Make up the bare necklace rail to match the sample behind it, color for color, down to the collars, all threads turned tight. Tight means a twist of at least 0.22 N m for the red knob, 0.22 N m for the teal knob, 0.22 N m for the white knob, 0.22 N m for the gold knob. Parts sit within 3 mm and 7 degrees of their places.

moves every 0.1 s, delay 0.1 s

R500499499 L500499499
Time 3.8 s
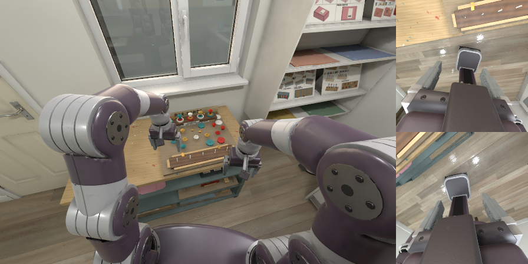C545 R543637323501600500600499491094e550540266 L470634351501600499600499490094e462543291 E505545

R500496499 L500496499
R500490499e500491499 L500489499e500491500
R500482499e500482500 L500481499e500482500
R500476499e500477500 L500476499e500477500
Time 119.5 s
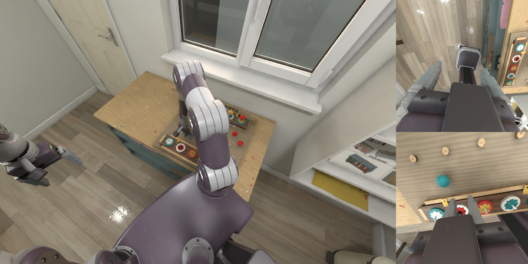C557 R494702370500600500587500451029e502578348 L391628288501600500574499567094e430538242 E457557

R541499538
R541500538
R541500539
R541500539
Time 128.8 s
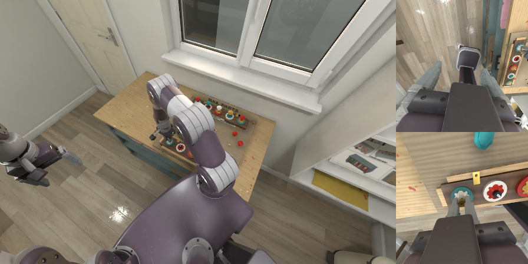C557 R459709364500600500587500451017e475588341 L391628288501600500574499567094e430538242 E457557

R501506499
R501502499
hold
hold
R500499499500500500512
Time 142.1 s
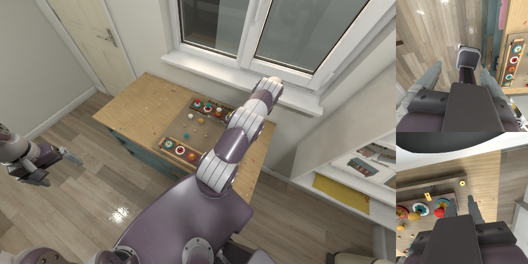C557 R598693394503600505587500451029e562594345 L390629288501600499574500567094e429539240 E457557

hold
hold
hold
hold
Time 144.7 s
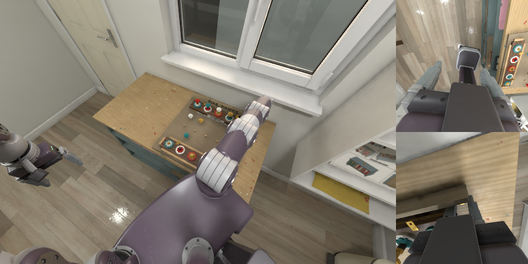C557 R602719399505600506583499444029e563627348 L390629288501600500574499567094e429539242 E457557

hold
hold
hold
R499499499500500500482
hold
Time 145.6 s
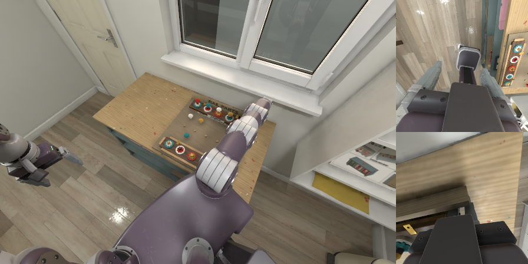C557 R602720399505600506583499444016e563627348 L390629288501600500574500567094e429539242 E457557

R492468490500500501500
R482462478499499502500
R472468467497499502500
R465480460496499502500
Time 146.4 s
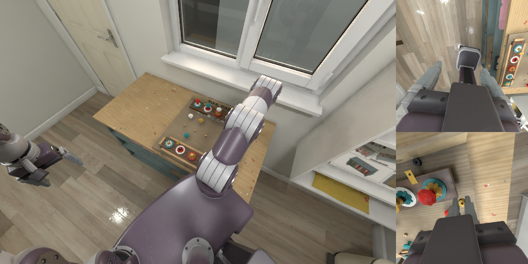C557 R582704377501600502584500446016e557587344 L390629288501600500574500567094e429539242 E457557

R461499456499499501500
R462499456499499501500
R461499456499498501500
R461499456
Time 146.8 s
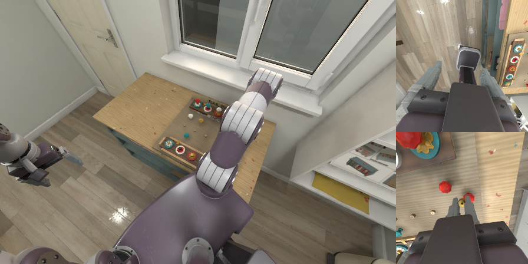C557 R566704359500600501585500448016e552580340 L390629288501600500574500567094e429539242 E457557

R461499456499498500500
R462499457e477495480
R463499459500499500500e470499466 Le501502499
R465499460500499501500e468501461 Le500500500
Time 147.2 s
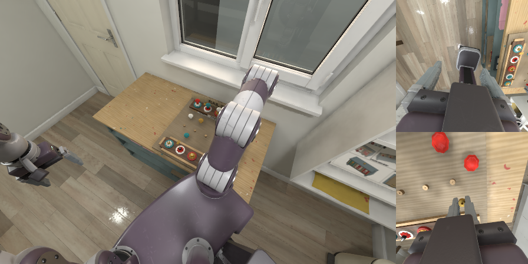C557 R549703342500600501587500450016e542576332 L390628288501600500574500567094e429539241 E457557

R470499466e473500466 Le499497501
R480499477499499501500
R489499487
R496499495
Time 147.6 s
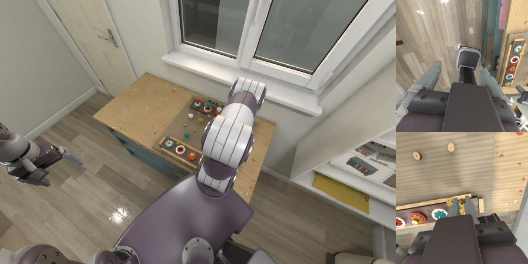C557 R539704330500600500587500451016e535577322 L391629289501600500574499567094e430538243 E457557

hold
hold
hold
hold
hold
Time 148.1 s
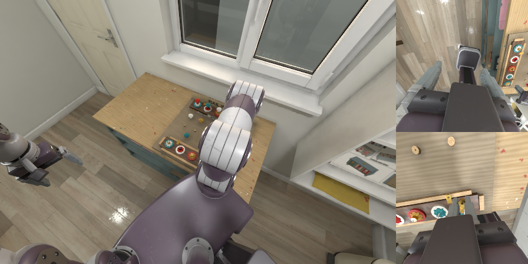C557 R538703330500600500587500451016e534577321 L391629289501600500574499567094e429538242 E457557

hold
R494501490
R489502481
R486502476
R487502476e490502484
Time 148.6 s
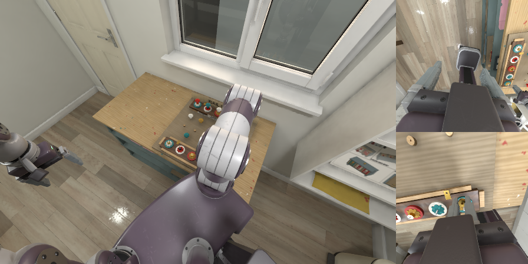C557 R534704323500600500587500451016e530578315 L391629289501600500574500567094e429538242 E457557

R490502481e496501496
R493501487e500500503 Le499499501
R497501494e502501504
R499503498e502502505
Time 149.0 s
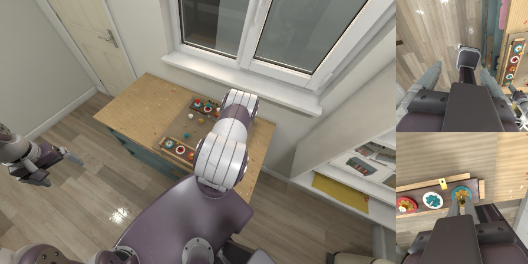C557 R531706318500600500587500451016e530579315 L391630289501600500574499567094e429539242 E457557

R500503499e502504507
R500504499e502504508
Re502503505
hold
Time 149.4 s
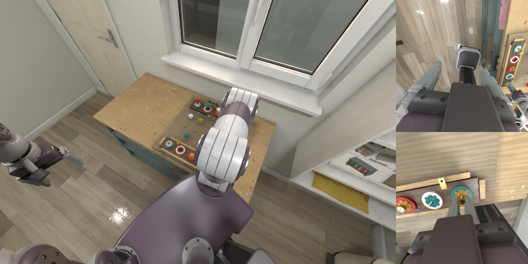C557 R531707318500600500587500451016e531580318 L391630289501600500574499567094e429539243 E457557

hold
R500499499e500500503 Le500501500
R500497499e501498505 Le500502500
R500497500e500497505
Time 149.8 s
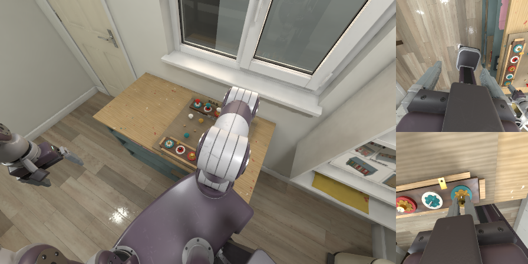C557 R531706318500600500587500451016e531579318 L391629289501600500574499567094e429539242 E457557

Re501499505
R499499500
R499501500e502502508 Le500500500
R500503500e502504508
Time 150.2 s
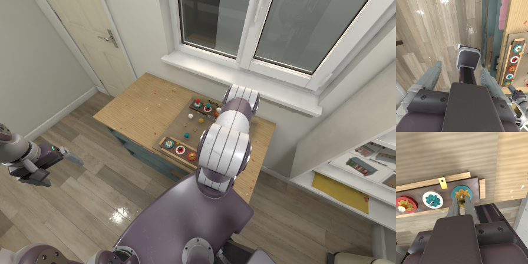C557 R531706318500600500587500451016e532579321 L391630289501600500574499567094e429539243 E457557

R501503499e502505507
R500502499e501503504
Re500502502
hold
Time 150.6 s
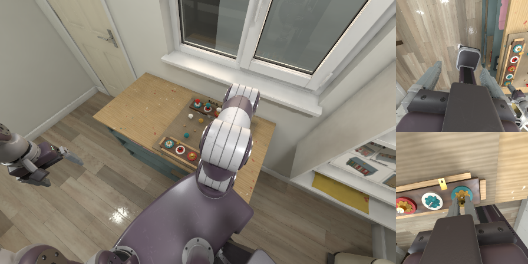C557 R531707318500600500587500451016e532580322 L391629289501600500574499567094e429539242 E457557

R500499499
R500500499
R500504499e501505505
R500508499e503509509
R500508499e503510510
R500506499e503508508
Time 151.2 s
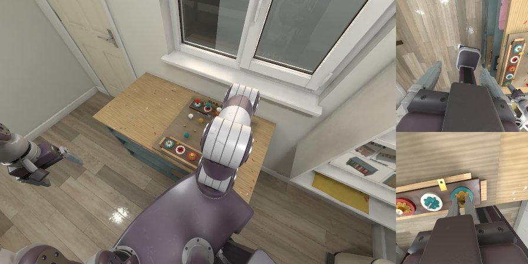C557 R531709318499600500587500451016e534583325 L391629289501600500574499567094e429539242 E457557

R500503499e501504505
hold
hold
hold
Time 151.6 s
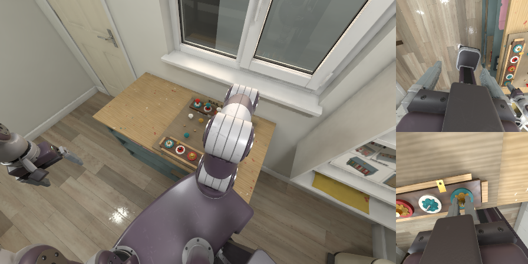C557 R531711318500600500587500451016e534584326 L391629289501600500574499567094e429539242 E457557

hold
hold
R500500500
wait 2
R500500500501499499513
hold
R500500499500500500500
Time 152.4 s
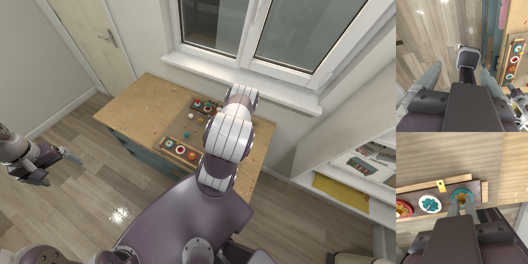C557 R531711318500600501588500452029e534584327 L391629289501600500574499567094e429539242 E457557

hold
R500492499
R500479499
R501465502
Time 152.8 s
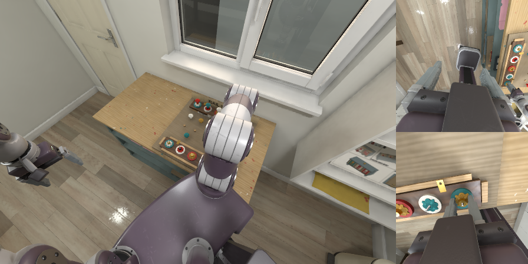C557 R531709318500600500587500452029e533580325 L391629289501600500574500567094e429538242 E457557

R503455507e494454484 Le500501500
R509461519500500500523e499461496 Le500501500
R517479536e508480516 Le500501500
R522494550e514496530 Le500500499
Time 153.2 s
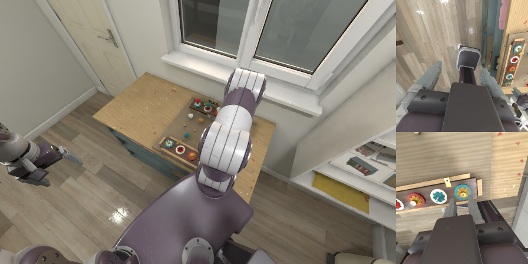C557 R534693325500600501588500452047e534565324 L391629289501600500574499567094e430539243 E457557

R524501555
R524501554
R524499553
R523498552501500500500
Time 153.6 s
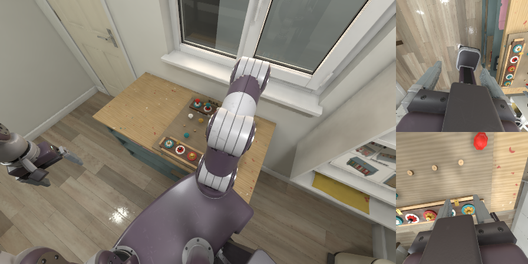C557 R543693346500600500588500452052e537568333 L390629288501600500574500567094e429539242 E457557

R523498553
R523499553
R523499553
R524499553
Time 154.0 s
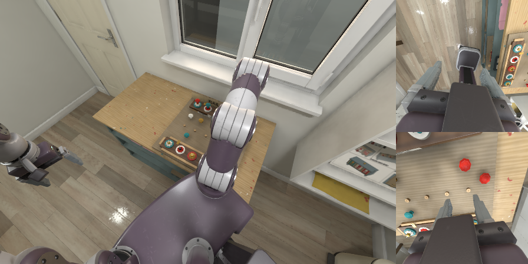C557 R552693366500600499587500451052e540572339 L391629289501600500574499567094e429539242 E457557

R524499553502500500500
R524499553503500499500
R523499553503500498500
R523499553504500498500
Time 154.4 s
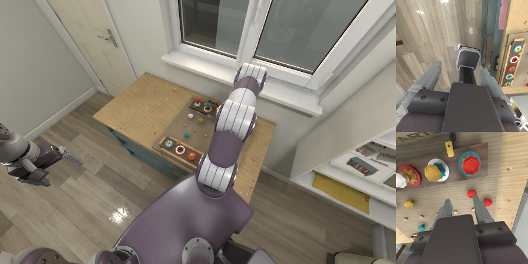C557 R564693391500600501587500451052e545586349 L390629288501600500574499567094e429539242 E457557

R523499553504500498500
R520509544504500498500
R512527527
R506535512
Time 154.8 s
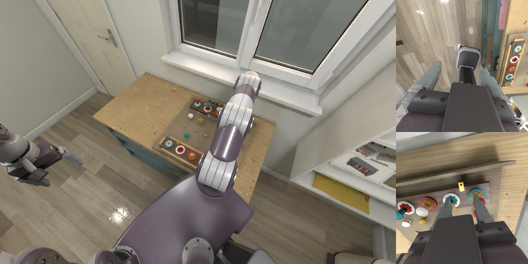C557 R573696411502600504587500451052e547604356 L390629288501600500574499567094e429539242 E457557

R502529503
R501517500
hold
R500500499
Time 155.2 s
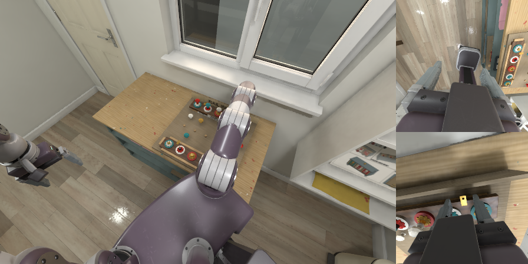C557 R574707413503600504587500451052e548613357 L390629288501600500574499567094e429539241 E457557

R500499498501500500500
hold
hold
hold
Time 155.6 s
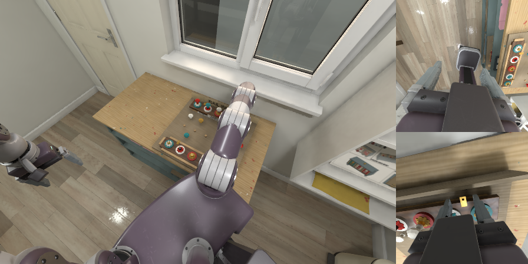C557 R574707413503600505587500451052e548612356 L390629288501600500574500567094e429539242 E457557

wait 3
R500498499
hold
hold
R499498498
hold
hold
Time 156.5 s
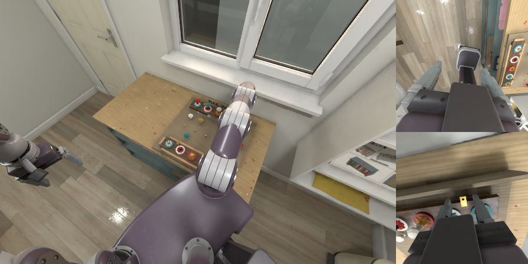C557 R574707413503600505587500451052e548612356 L390629288501600500574500567094e429539242 E457557

R502499501
R504500503
R505500504
R504500504
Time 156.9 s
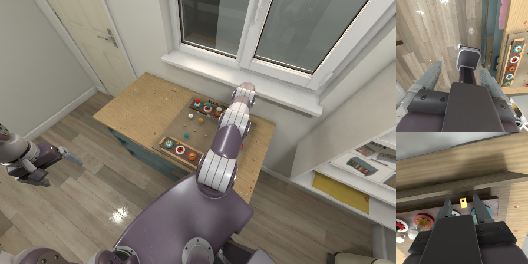C557 R575707414503600505587500451052e548615357 L390629288501600500574499567094e429539242 E457557

R502503502
R500507500
R500511499
R500514499
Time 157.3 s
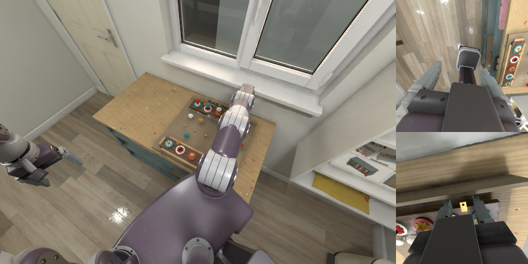C557 R576710415503600505587500451052e548620357 L390629288501600500574499567094e429539242 E457557

R500517498
R500517499e500518500
R500514499
R500509499
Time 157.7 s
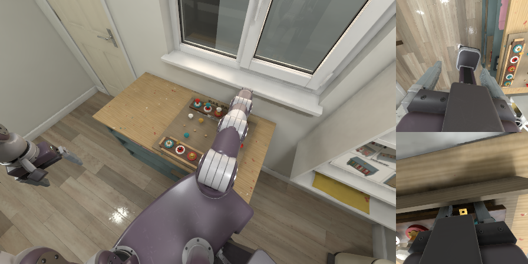C557 R575717415503600505587500451052e548627357 L390628288501600500574499567094e429539241 E457557

R500503499
hold
hold
hold
R500500499500500500495
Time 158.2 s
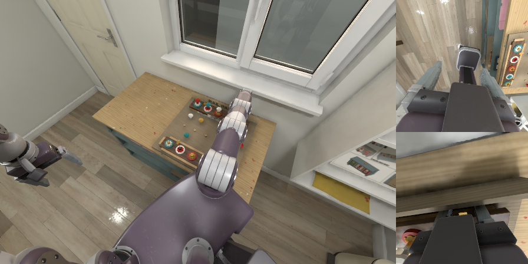C557 R576718415503600505587500451052e548628356 L390628288501600500574499567094e429539241 E457557

R500501499500500500484
hold
hold
hold
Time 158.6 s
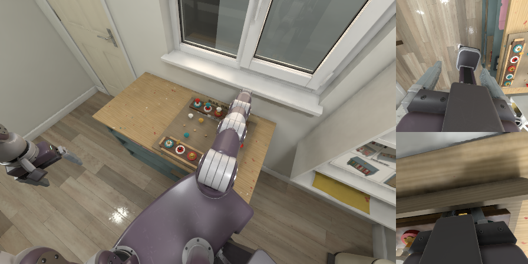C557 R576719415503600505587500451036e548630356 L390628288501600500574499567094e429539241 E457557

R500498498500500500489
hold
hold
R500499499
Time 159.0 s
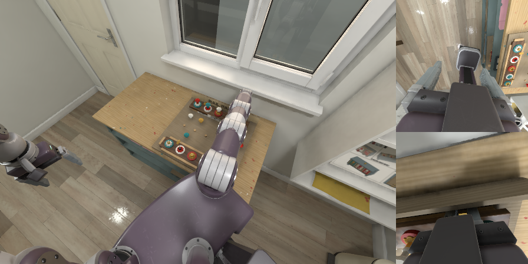C557 R576719415503600505587500451025e548630356 L390628288501600500574499567094e429539241 E457557

R500499499501500500489
hold
R500498499500500500500
hold
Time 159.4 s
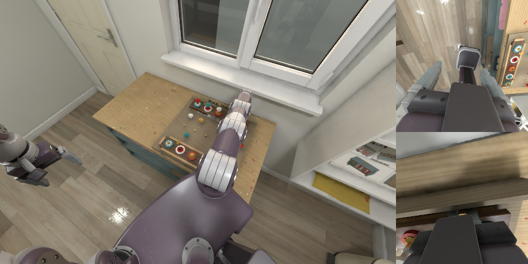C557 R576719415503600505587500451020e548630356 L390628288501600500574499567094e429539241 E457557

R500498499500500500492
hold
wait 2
R500498499500500500510
hold
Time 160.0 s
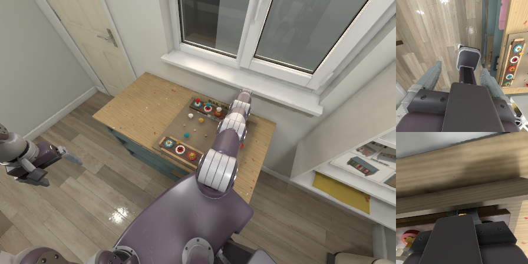C557 R576719415503600505587500451022e548631356 L390628288501600500574499567094e429539242 E457557

hold
hold
R500498498
R500490498
R500481498
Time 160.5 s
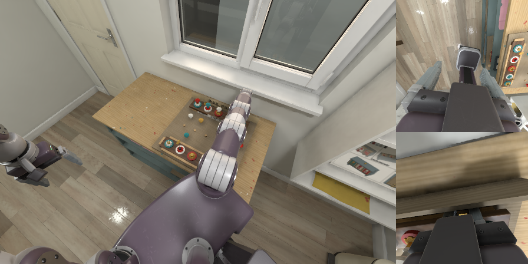C557 R576719415503600505587500451030e548629356 L390628288501600500574499567094e429539241 E457557

R499474498e502462505
R499471497
R499471497500500500500
R499474497
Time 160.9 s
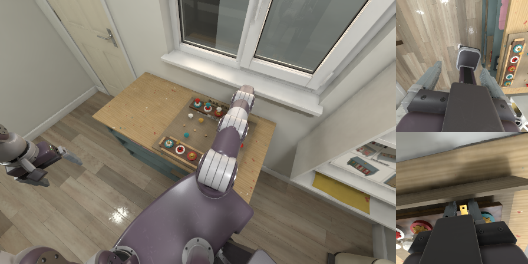C557 R576708415503600506587500451030e549614358 L390628288501600500574500567094e429538241 E457557

R499480496
R499486497500497500493
R500492498499478499500
R500497498499458498500
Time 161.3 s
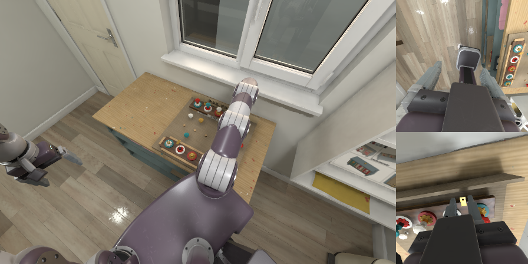C557 R575702415503600506588500453023e549608358 L390628288501600500574500567094e429538242 E457557

R500498499499448497500
R500499499499447497500
R500498499499447497500
R500499498499447497500
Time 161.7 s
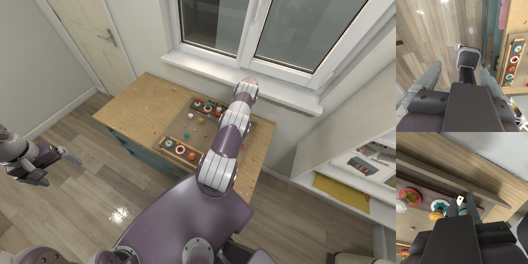C557 R575701415502600505596496528023e549608357 L390628288501600500574499567094e429538241 E457557

R500498498499446496500
R499498500499449496500
R498498505501468497500
R496499510503488498500
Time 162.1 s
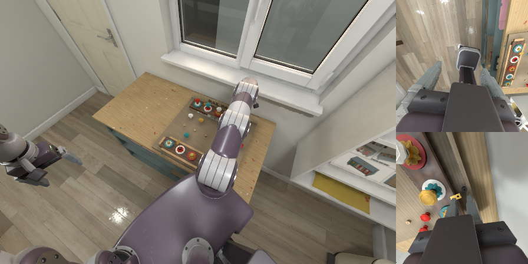C557 R575701415503600505553494585023e548608358 L390628288501600500574499567094e429538242 E457557

R495499515504499498500
R495499516505500498500
R495499515504500498500
R496498511
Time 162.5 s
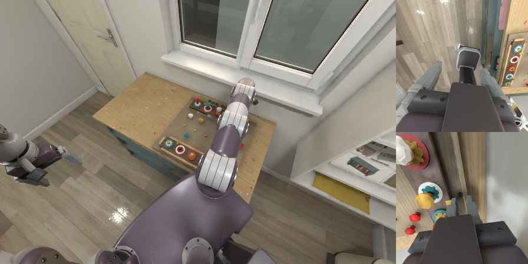C557 R573701422506599511548487587023e546611359 L390628288501600500574499567094e429538241 E457557

R497499505
hold
hold
hold
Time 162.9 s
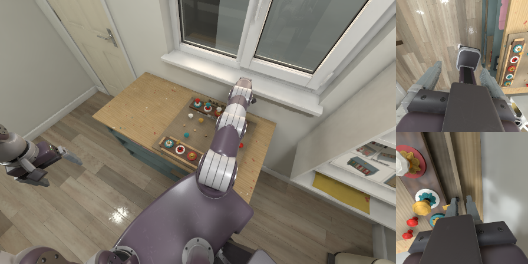C557 R573701424506599512549486586023e545614359 L390628288501600500574499567094e429538241 E457557

hold
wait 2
R502499499500500500503
R504499500
R504499500
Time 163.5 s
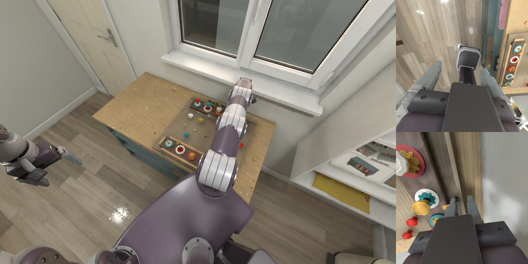C557 R573701425506599512549487586026e546615359 L390628288501600500574499567094e429538241 E457557

hold
hold
hold
R500500499 L500502499
R500507499e500511500 L500508499e499506501
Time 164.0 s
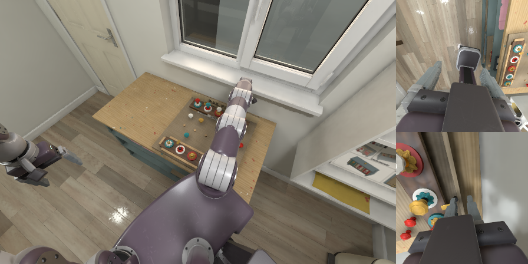C557 R574702425507599512549486586026e546616359 L390629288501600500574499567094e429539242 E457557

R500515498e500519500 L500516498e499514501
R499521498e500524500 L501520499e500519500
R500517499e500520500 L500518499e501520499
R499509498e500512500 L499510498e501513499
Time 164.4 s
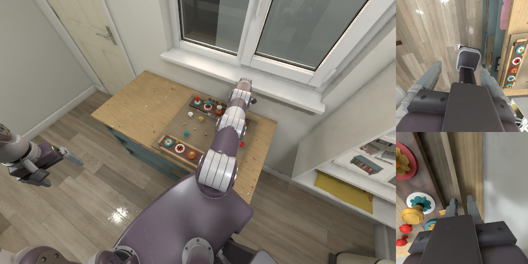C557 R574703425507599512549487586026e546617359 L390629288501600500574500567094e429539242 E457557

hold
hold
hold
hold
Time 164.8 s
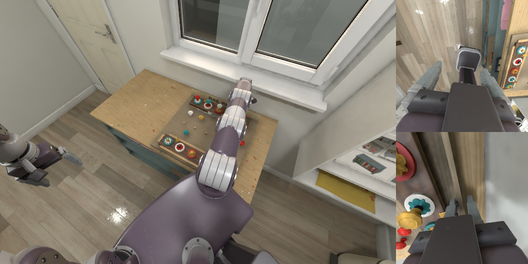C557 R574702425506599512549487586026e546617359 L390629288501600500574499567094e429539242 E457557

hold
R500499498
L500500498
hold
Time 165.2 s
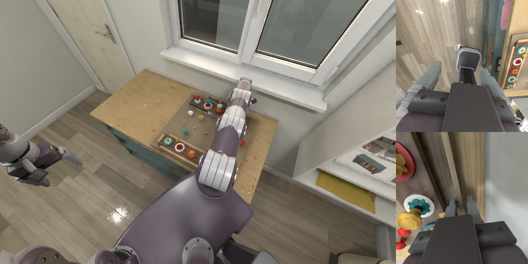C557 R574702425506599512549487586026e546617359 L390629288501600500574499567094e429539242 E457557

hold
hold
R500504499
R500510499
R500514499
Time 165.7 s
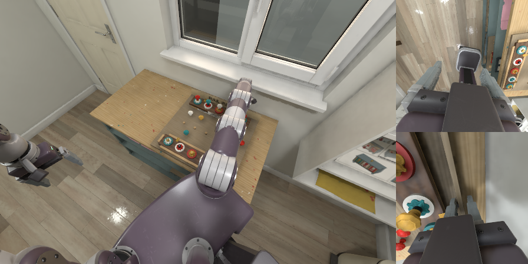C557 R574704425506599512549487586026e546620359 L390629288501600500574499567094e429539242 E457557

R500514499
R499512498
R499507498
hold
